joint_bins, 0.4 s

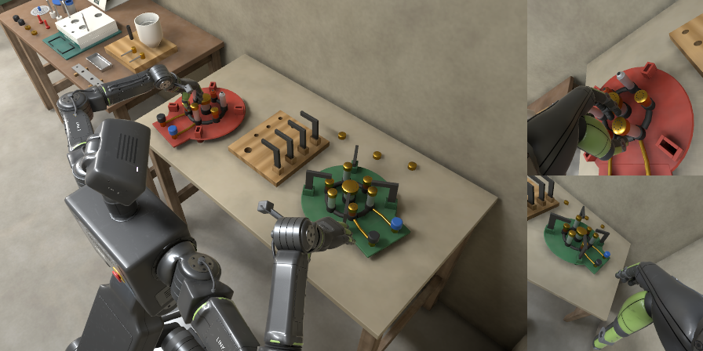R joints 62 107 -22 133 -76 82 -145, 298 -359 1154, 1 0 -100, 100 -1 1, 96, tips 15 -12 123, 21 106 124, 4 106 125, -13 107 122, -28 104 102. L joints 86 75 -89 87 70 -53 33, 539 489 946, 1 0 -100, -97 -23 -1, 36, tips 15 -22 124, 24 -73 125, 6 -73 125, -10 -41 62, -21 -39 57. Torso joints 407. Base. Camera -151 -711 2082, 42 50 -76, 72 -69 -6

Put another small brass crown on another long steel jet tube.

128 128 128 128 128 128 128 255 128 128 128 128 128 128 128 128 128 128 128 128 128 128 128 142 129 141 129 136 103 118 96 128 128 128 128 128 128 128 128 128 128 128 130 128 128 129 128 128 128 128
